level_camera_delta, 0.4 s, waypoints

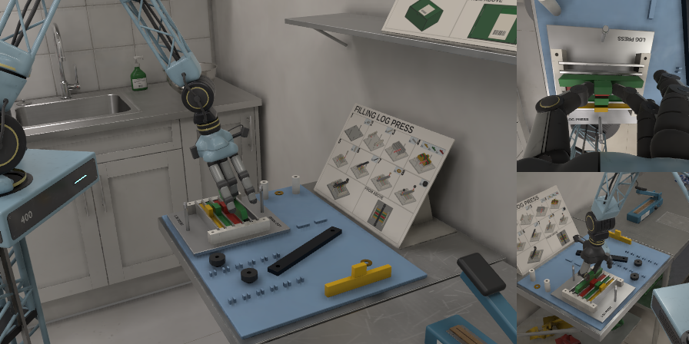R -107 576 1309, 20 98 3, 40 -5 -91, 26, tips 0 -26 175, 30 94 176, 0 23 177, -30 95 177. Camera 1489, -2 37 93, 100 4 0

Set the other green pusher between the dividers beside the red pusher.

R508506504493500516485t500515495i500500500m500476490r500500500
